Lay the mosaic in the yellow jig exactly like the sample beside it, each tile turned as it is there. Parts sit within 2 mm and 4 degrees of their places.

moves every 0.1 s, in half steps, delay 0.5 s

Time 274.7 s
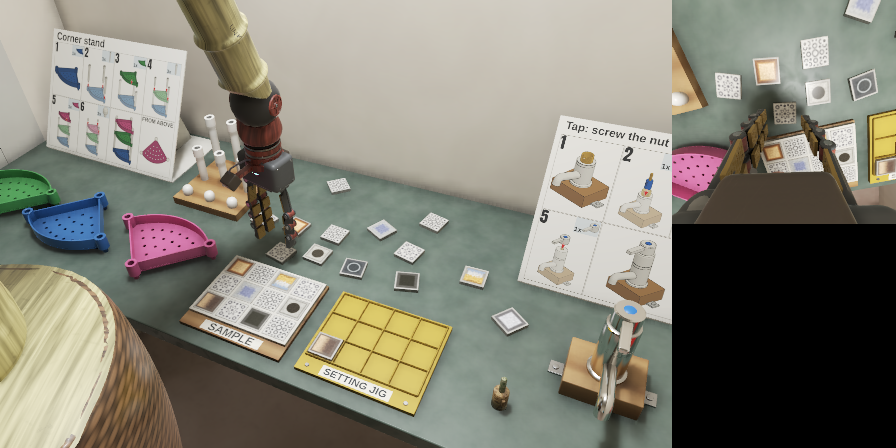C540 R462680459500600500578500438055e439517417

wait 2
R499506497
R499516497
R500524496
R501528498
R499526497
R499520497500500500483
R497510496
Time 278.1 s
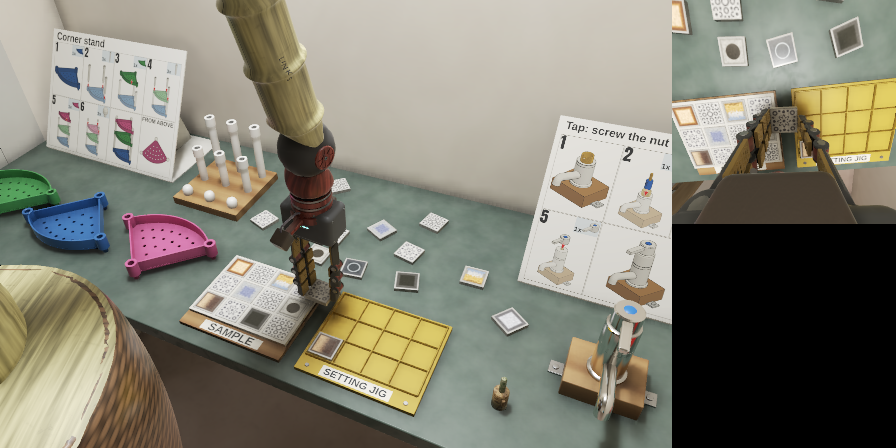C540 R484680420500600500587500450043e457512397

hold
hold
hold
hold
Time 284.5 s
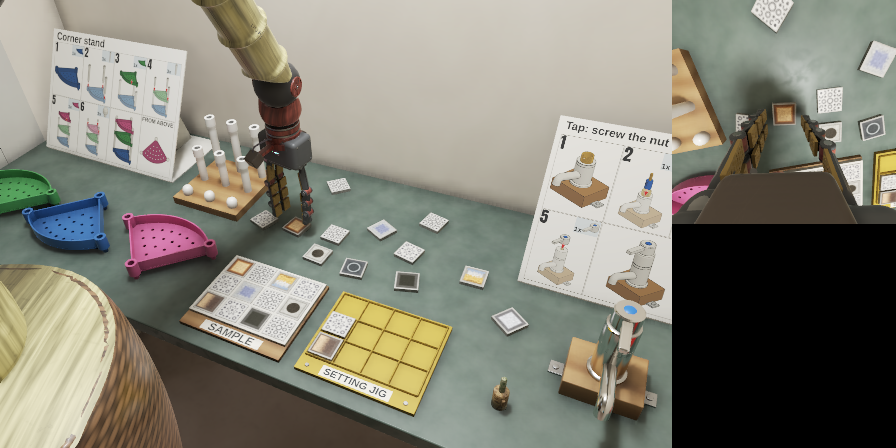C540 R469683478500600500580500440055e440527424

hold
R499498497
hold
hold
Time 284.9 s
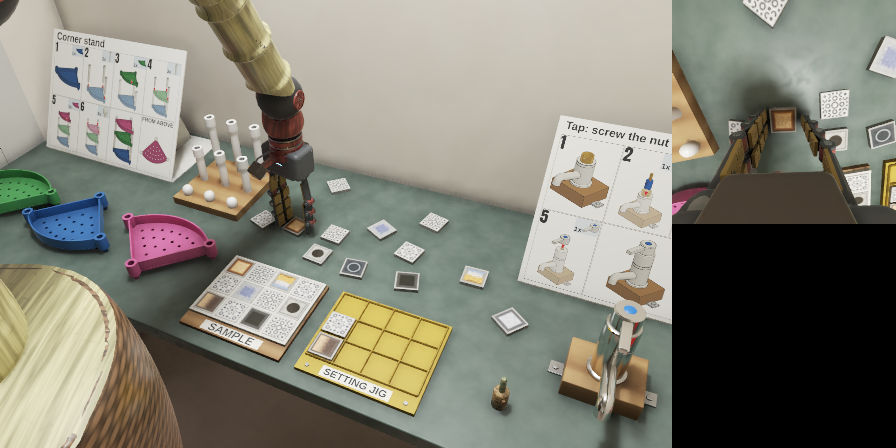C540 R469689478500600500580500440055e441532425

hold
hold
R499484497502500501500
R500472496
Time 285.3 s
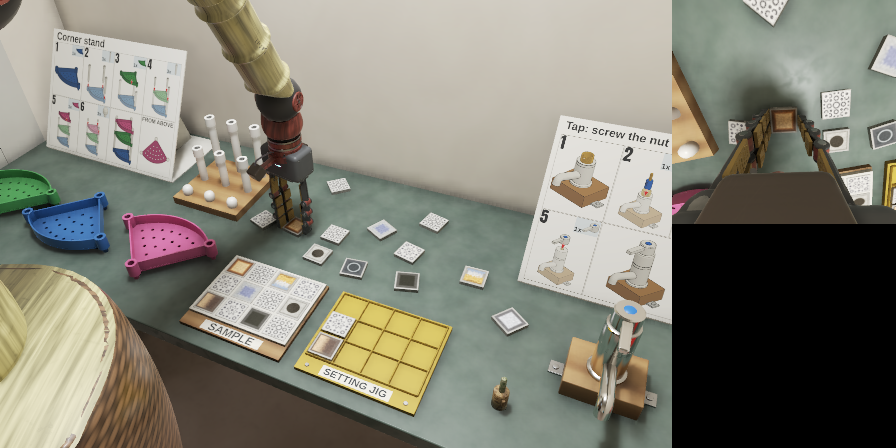C540 R469690478500600500580500440044e441532426

R506464478
R515464456500498500500
R527468435500496500500
R535476419499496502500
R540484408499494502500
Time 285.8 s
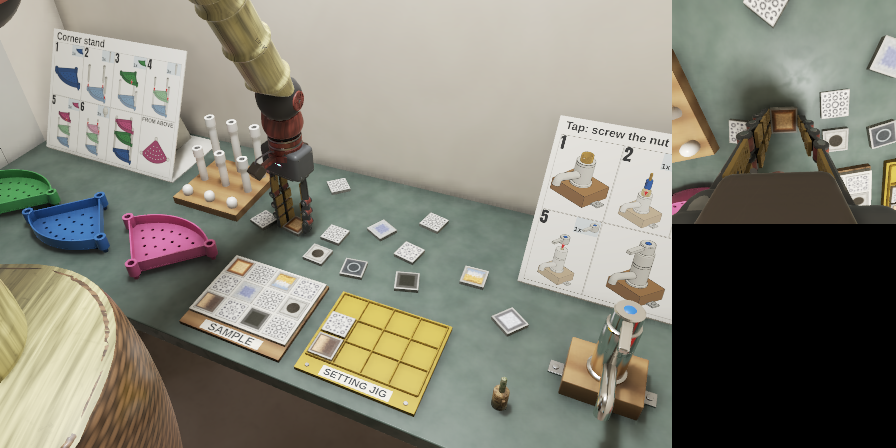C540 R469688478500600500580500440043e441532426

R542488405498492499500
R541492402498490499500
R539494401498490499500
R541498402498492499500
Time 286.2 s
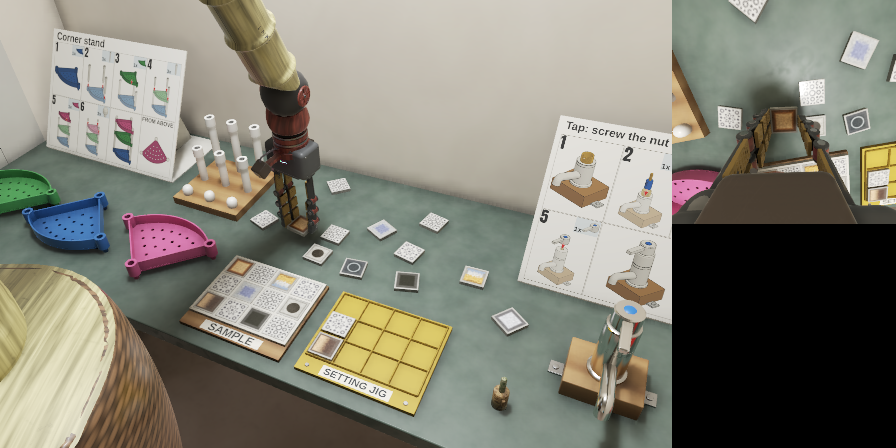C540 R474682468500600501581501441043e444524420

R542500405498492499500
R538504412498492499500
R532504424499492497500
R523506442
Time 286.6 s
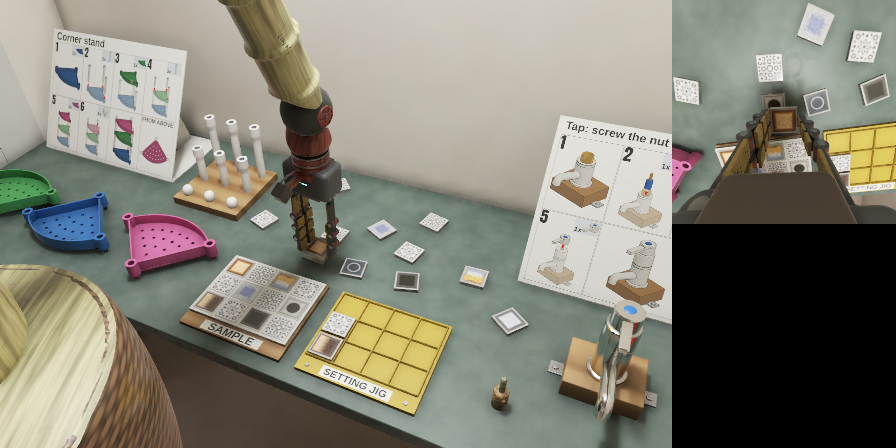C540 R483680447499600501584501446043e452518410

R514508458498496499500
R508508475
R503506488
hold
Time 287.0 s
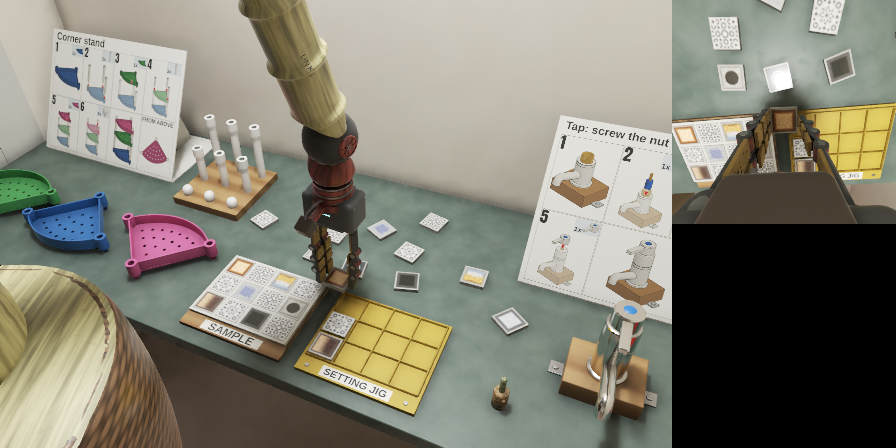C540 R492681428499600501587501452043e460515399

hold
hold
hold
hold
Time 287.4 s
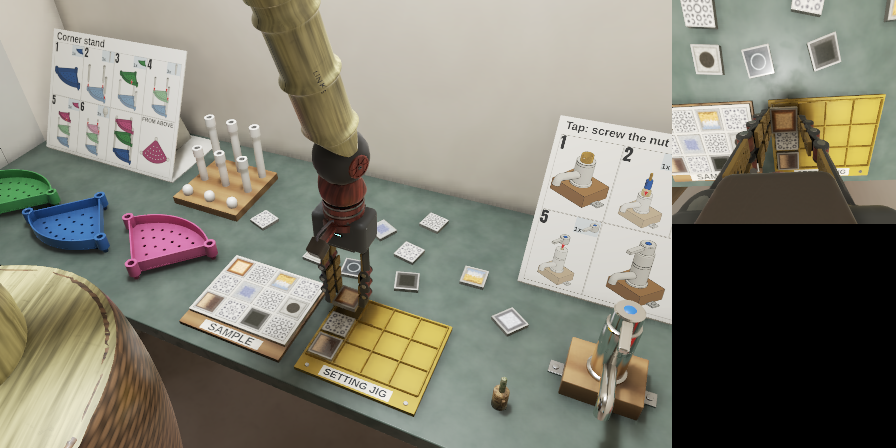C540 R495683420500600500589501454043e464516395

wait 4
R499500497501498498500
R501506498
R499510497500498500500
R499510497
R498508499
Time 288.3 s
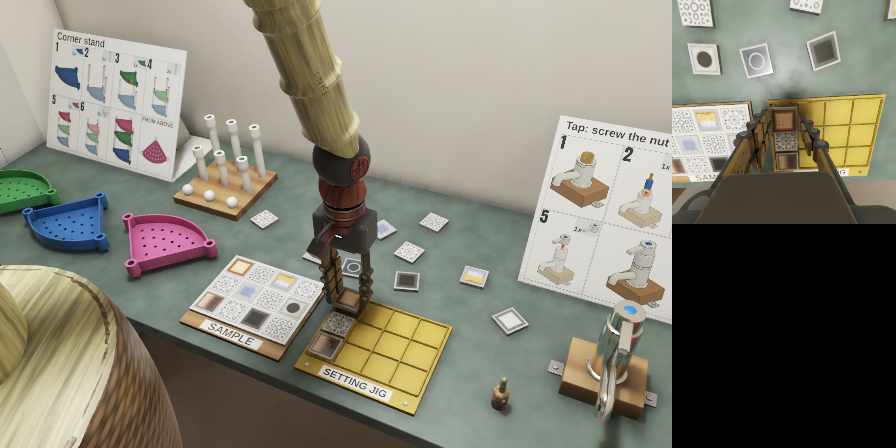C540 R495684420500600500589500454043e465517395

R498506499503500499512
hold
R499498497500500500500
hold
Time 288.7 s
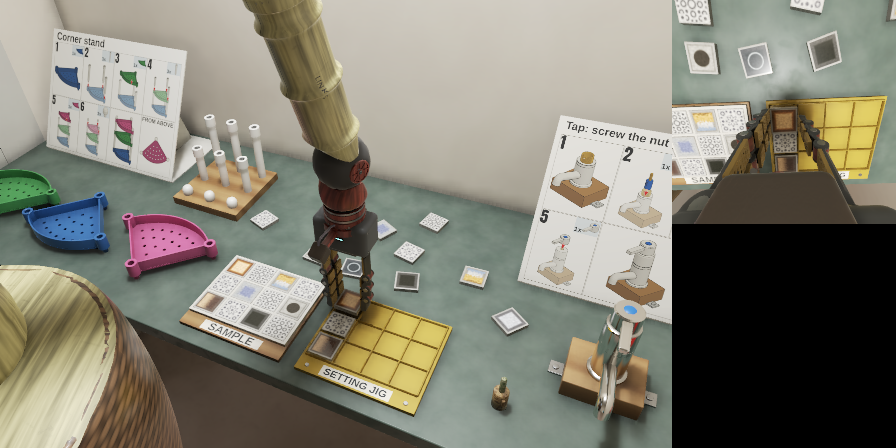C540 R495685420500600500589500455043e465518395

hold
hold
hold
hold
